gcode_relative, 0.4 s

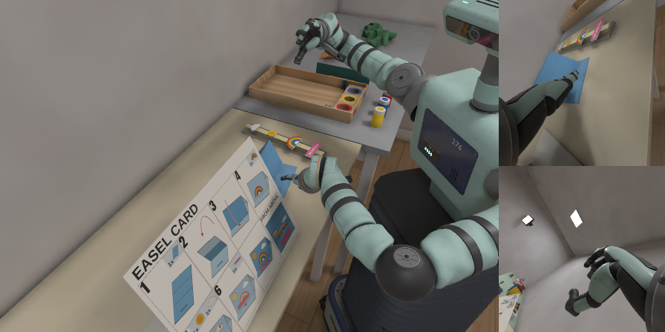R 450 -148 442, 71 60 -37, 10 43 90, 31, tips 13 9 91, 13 69 91, 5 37 62. L 419 -95 31, -1 5 -100, -24 97 5, 24, tips 46 -87 62, 22 -120 82, 4 -129 86. Base. Camera 690 540 737, -15 -74 -65, -98 20 0

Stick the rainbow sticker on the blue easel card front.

T1 G91 G1 X-2.7 Y-5.9 Z-35.5 A-8.7 B-10.0 C11.5 S30.9
T2 G91 G1 X-0.3 Y0.0 Z0.1 A0.0 B0.0 C0.0 S24.4
